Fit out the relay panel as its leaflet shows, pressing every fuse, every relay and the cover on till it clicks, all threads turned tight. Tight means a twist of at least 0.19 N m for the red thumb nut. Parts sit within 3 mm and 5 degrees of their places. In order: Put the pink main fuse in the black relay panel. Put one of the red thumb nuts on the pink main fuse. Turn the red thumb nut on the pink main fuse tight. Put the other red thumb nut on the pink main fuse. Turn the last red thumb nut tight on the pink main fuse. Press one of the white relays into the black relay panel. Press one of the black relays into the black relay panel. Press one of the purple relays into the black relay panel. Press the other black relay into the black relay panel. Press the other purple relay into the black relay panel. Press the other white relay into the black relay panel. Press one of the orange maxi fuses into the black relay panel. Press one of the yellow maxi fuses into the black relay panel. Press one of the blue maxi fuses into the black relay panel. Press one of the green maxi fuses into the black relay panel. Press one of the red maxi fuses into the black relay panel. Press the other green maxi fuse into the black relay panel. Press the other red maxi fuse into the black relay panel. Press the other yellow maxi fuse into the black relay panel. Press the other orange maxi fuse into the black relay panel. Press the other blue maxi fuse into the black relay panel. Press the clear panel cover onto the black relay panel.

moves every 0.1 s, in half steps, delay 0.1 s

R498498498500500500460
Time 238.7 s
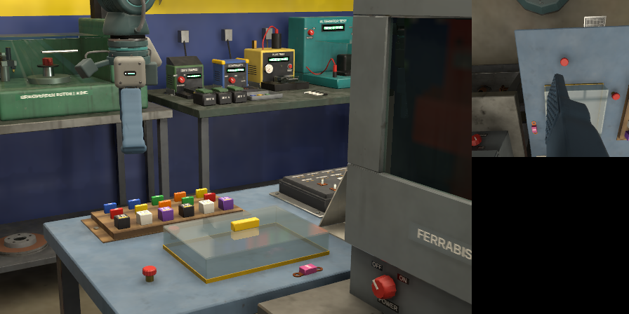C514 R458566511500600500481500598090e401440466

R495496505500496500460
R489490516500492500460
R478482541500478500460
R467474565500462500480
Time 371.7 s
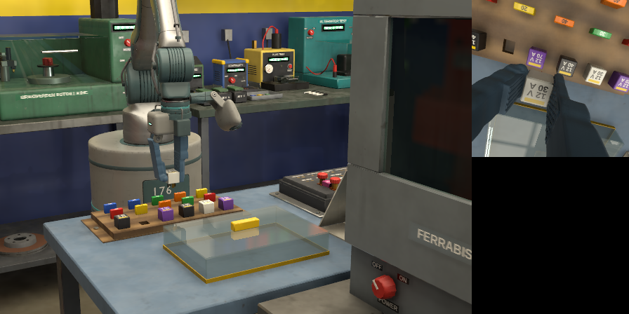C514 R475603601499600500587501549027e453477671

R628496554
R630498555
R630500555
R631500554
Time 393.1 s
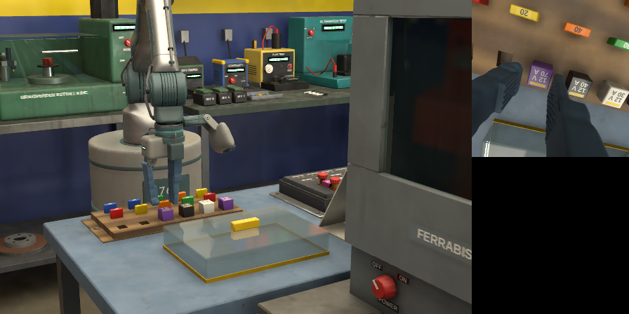C514 R465617598500600500587500549033e449483662

hold
hold
R501502503
R500512504
R498528503
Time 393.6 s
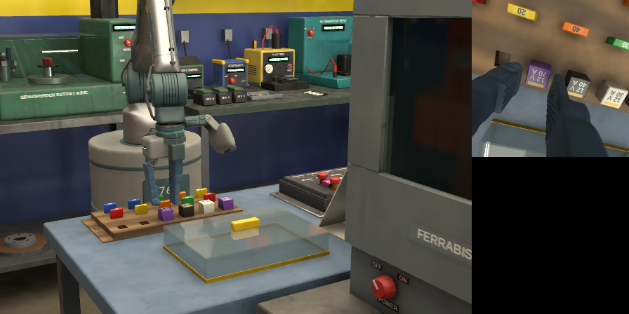C514 R466618599500600500587500549033e449483661

R499540502
R499538502
R499524502500502500467
R498510503
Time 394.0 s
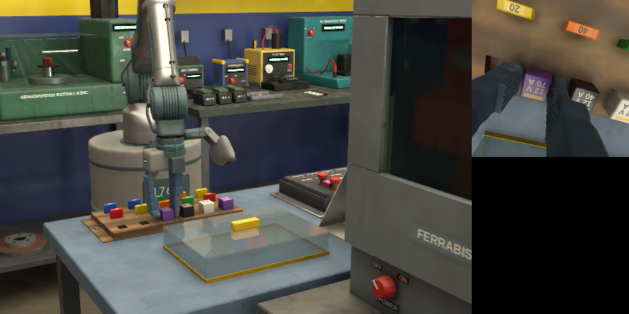C514 R465625599500600501587500549033e450487657

hold
hold
hold
hold
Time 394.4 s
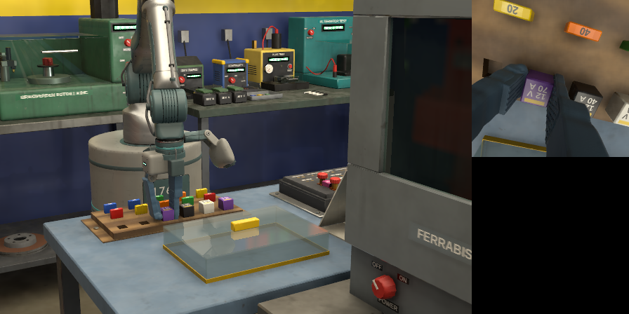C514 R465626599500600500588500548027e450487656

R502492501
R502470501
R501444503
R508422507
R522412510
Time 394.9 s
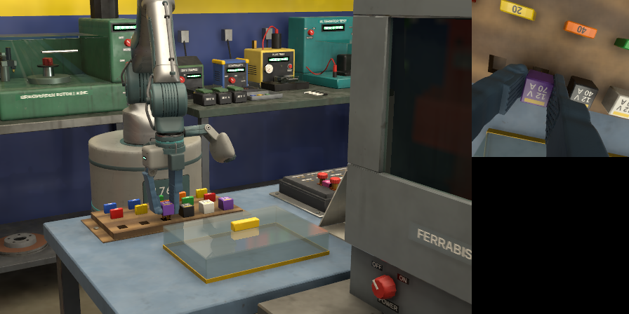C514 R465619599500600500588500548027e449483662

R554416522
R586428535
R610456545
R620478548500498500500
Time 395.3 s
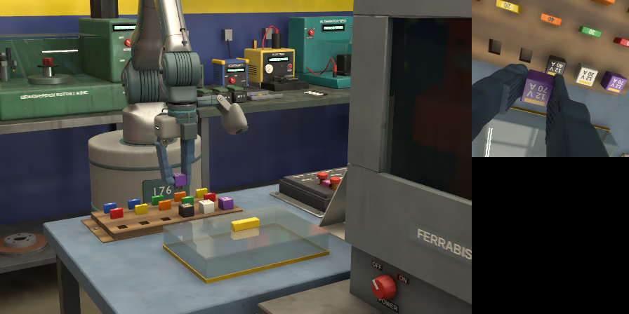C514 R478603603500600500588500548027e454477672

R622494549
R622498549
R623500547
R623500547
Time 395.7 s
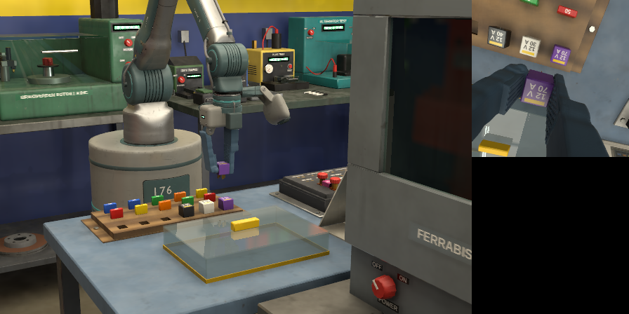C514 R503602613499600500587501549027e465478676

R623498547
R622500549
R623500547
R623500547
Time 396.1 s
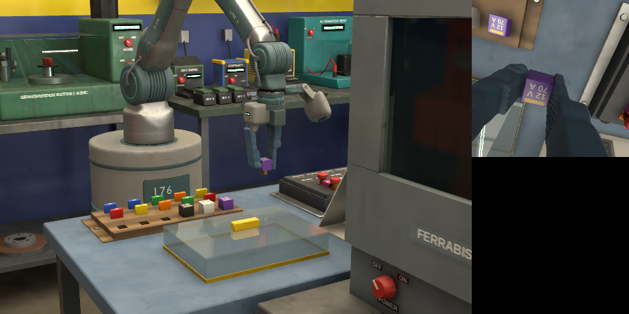C514 R527602622499600500587501549027e477482678

R623498547
R621498546
R621500546
R619502545
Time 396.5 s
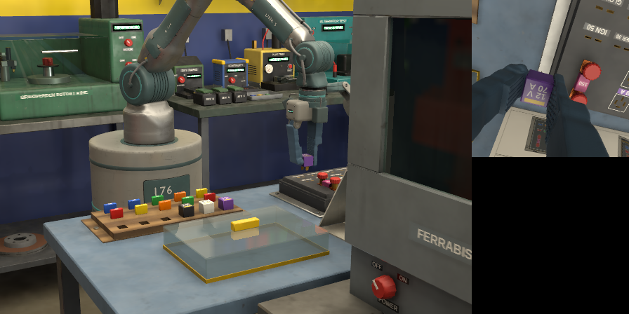C514 R553602632499600500587501549027e490489681

R619508545
R611514543
R590530535
R564540525
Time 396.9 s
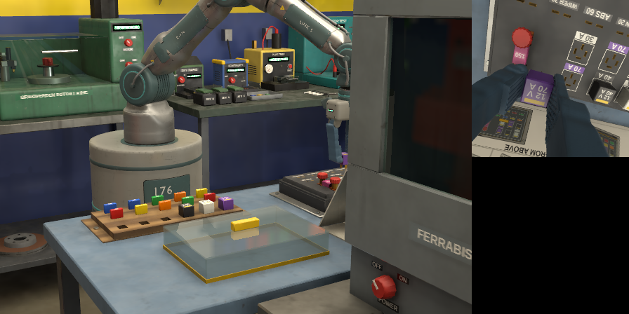C514 R577604641499600500587501549027e504500683

R534540513
R513528505
R499514502
hold
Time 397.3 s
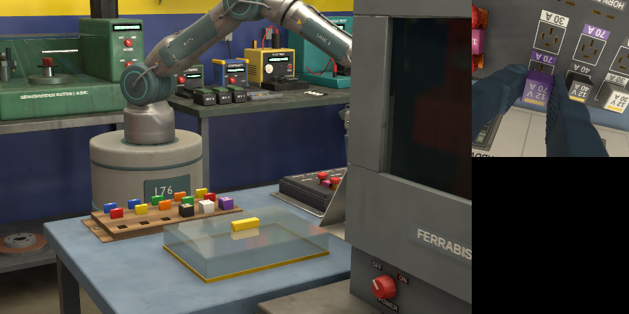C514 R584612643500600500587500549027e508505683

R497498501
hold
hold
hold
hold
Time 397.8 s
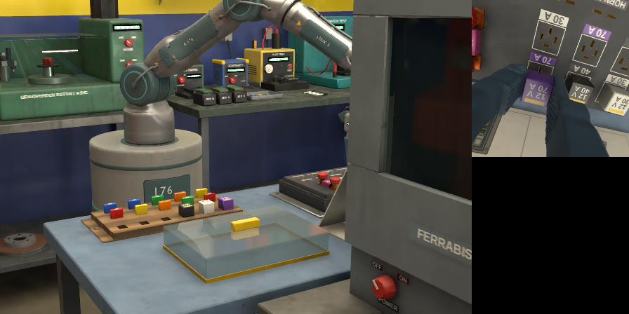C514 R584612643500600500587500549027e508505683

R494496499
hold
R494496499
hold
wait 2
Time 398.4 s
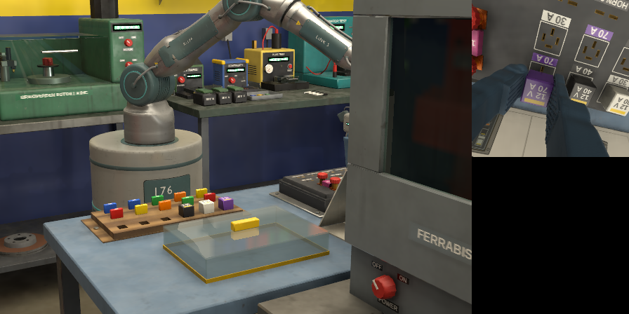C514 R583612643500600500587500549027e508505682

R497498501
R496500502
R496504502
R496508502
R497510501
R497510501
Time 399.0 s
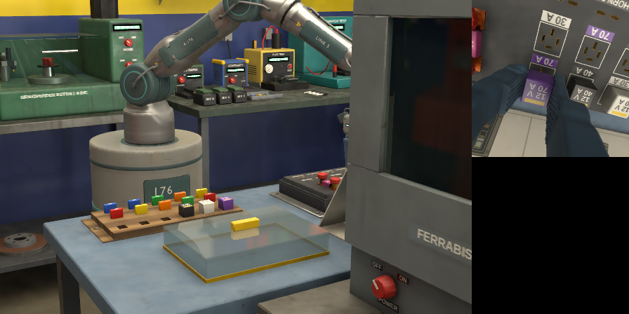C514 R583614643500600500587500549027e508506682

R497508501
R497508501
R497510501
R497512501
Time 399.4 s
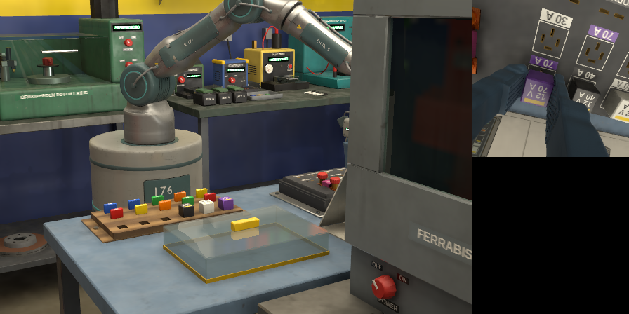C514 R583616643500600500587500549027e509506682

R497514501
R497516501
R496520502
R496522502
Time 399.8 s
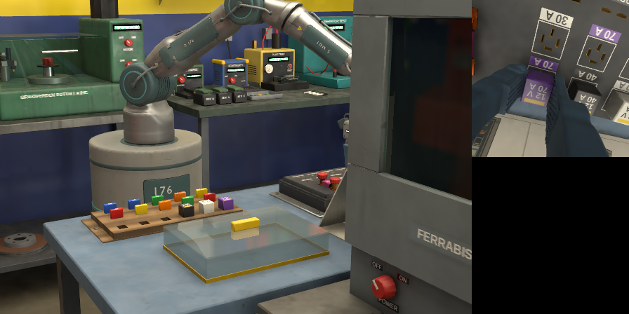C514 R583617643500600500587500549027e509507682

R496520502
R496516502
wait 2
R496506502
R495500501500500500510
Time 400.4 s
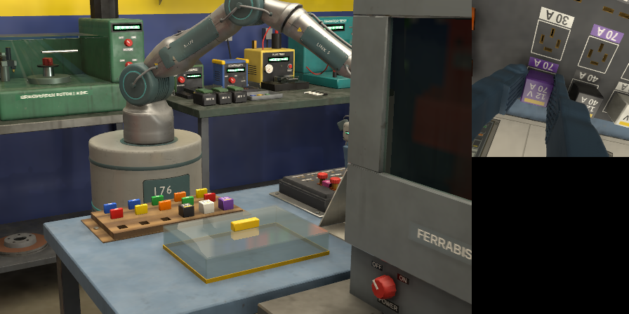C514 R583618643500600500587500549027e509508682

R495498501500500500506
hold
hold
hold
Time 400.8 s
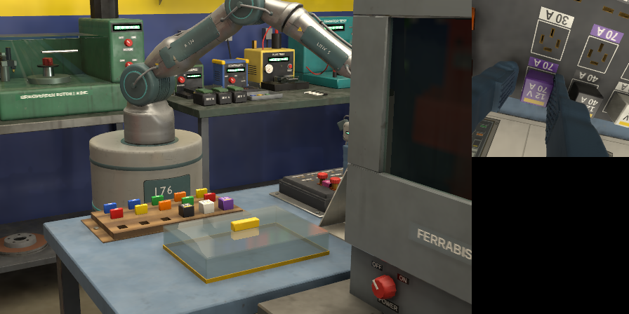C514 R583618643500600500587500549033e509507682

hold
R496496502
R496490502
R499480502
R499454502
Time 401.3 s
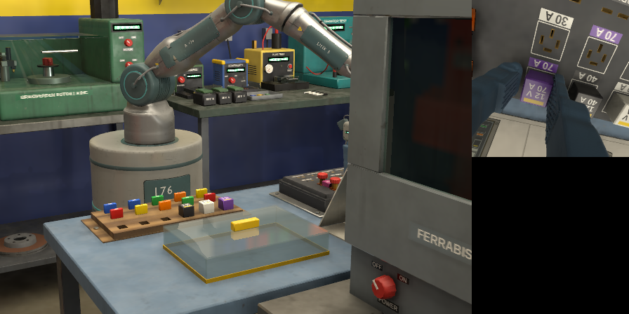C514 R583616643500600500587500549033e509506682

R494434499
R461434487
R423450474
R390472463
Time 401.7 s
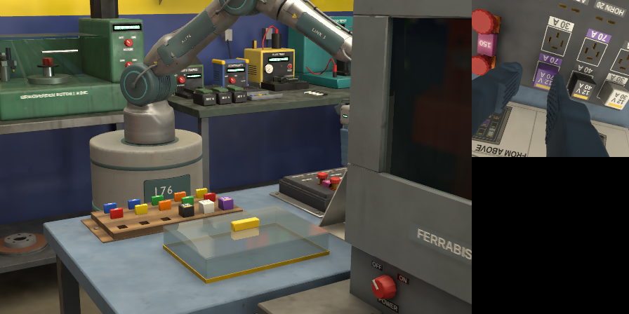C514 R576605641500600499587500549033e502498683

R377486458
R371498456
R369500455
R369500455
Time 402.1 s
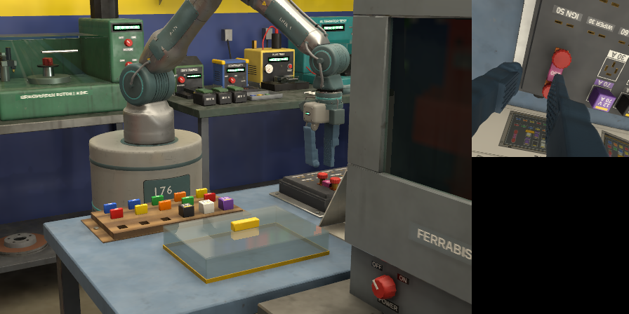C514 R551604632501600500587500549033e488487680

R367498454
R369500455
R369500455
R370500454
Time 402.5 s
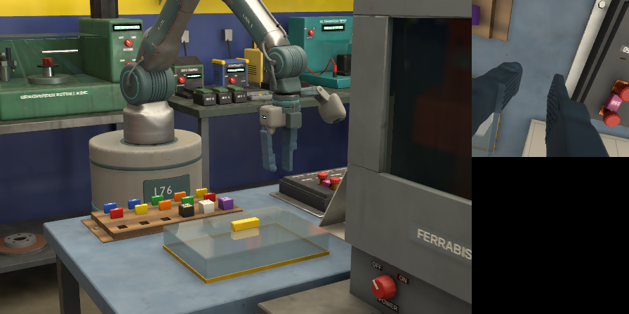C514 R525605622501600500587499549033e474481678

R368498453
R367500454
R369500455
R372508455
